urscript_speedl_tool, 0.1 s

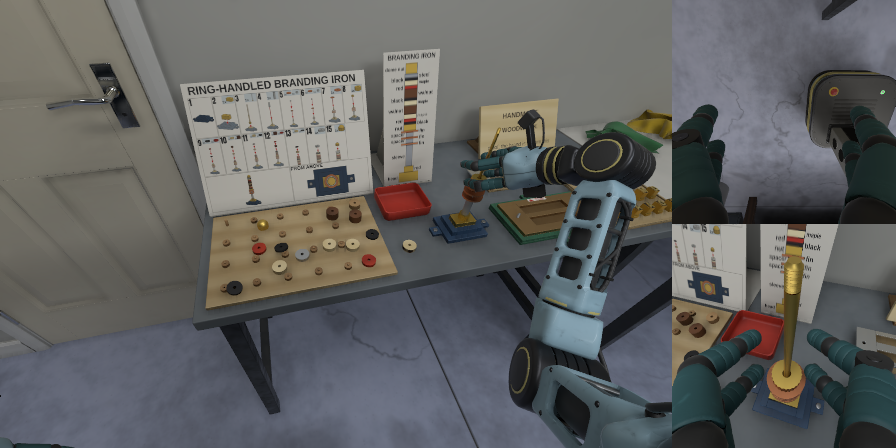R 287 355 511, -40 55 73, 87 -1 49, 39, tips 19 -27 131, 19 28 131, -19 28 131, -19 -27 131. L -402 513 37, 0 100 0, 98 0 21, 112, tips 19 66 131, 19 -66 131, -19 -66 131, -19 66 131. Base. Head -12 45. Camera 1302, 0 71 71, 100 0 0

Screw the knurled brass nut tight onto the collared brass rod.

speedl(in_tool([-0.004, -0.011, 0.012, 1.62, 0.05, -1.03]), a=5) # right
rq_move(166) # right
set_thumb([0.000, 0.000, 0.000]) # right
set_index([0.000, 0.000, 0.000]) # right
set_middle([0.000, 0.000, 0.000]) # right
set_ring([0.000, 0.000, 0.000]) # right
speedl(in_tool([0.000, 0.000, 0.000, 0.00, 0.00, 0.00]), a=5) # left
rq_move(0) # left
set_thumb([0.000, 0.000, 0.000]) # left
set_index([0.000, 0.000, 0.000]) # left
set_middle([0.000, 0.000, 0.000]) # left
set_ring([0.000, 0.000, 0.000]) # left
set_base([0.000, 0.000, 0.00])
set_head([0.00, 0.00])
